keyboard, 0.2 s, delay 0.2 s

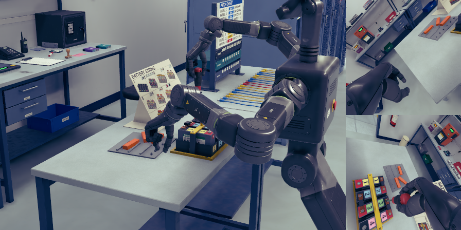R 115 484 2043, 18 98 2, -95 18 -26, 26, tips 15 29 125, 22 70 129, 2 69 130, -11 42 63, -21 38 58. L -36 591 1451, 0 100 0, 81 0 -58, 6, tips 16 -32 124, 16 -62 126, 6 -43 74, -10 -40 66, -22 -39 59. Base. Camera 792, 0 31 95, 100 0 0

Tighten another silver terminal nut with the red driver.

R> s1 e22 x15
